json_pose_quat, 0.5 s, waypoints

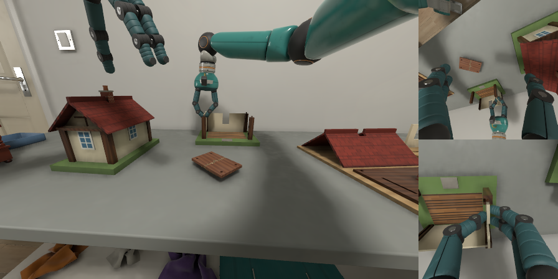R 564 -457 111, 7 3 -100, 74 67 7, 1, tips 0 -9 145, 12 9 146, -12 8 147. L 441 -160 238, 4 -25 -97, 99 17 0, 126, tips 0 75 145, 12 -74 147, -12 -74 147. Base. Head -46 18. Camera 159 -67 184, 66 -68 -31, -72 -70 0
{"right": {"position": [0.564, -0.457, 0.111], "rotation": [0.023, 0.405, 0.914, 0.028], "gripper": 0.001, "thumb": [0.000, -0.009, 0.145], "index": [0.012, 0.009, 0.146], "middle": [-0.012, 0.008, 0.147]}, "left": {"position": [0.441, -0.160, 0.238], "rotation": [0.099, 0.640, 0.757, -0.081], "gripper": 0.126, "thumb": [0.000, 0.075, 0.145], "index": [0.012, -0.074, 0.147], "middle": [-0.012, -0.074, 0.147]}, "base": [0.000, 0.000, 0.000], "head": [-0.800, 0.314]}

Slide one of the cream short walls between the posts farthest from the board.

{"right": {"position": [0.564, -0.457, 0.102], "rotation": [0.023, 0.401, 0.915, 0.027], "gripper": 0.004, "thumb": [0.000, -0.012, 0.145], "index": [0.012, 0.011, 0.147], "middle": [-0.012, 0.011, 0.147]}, "left": {"position": [0.441, -0.160, 0.239]}}
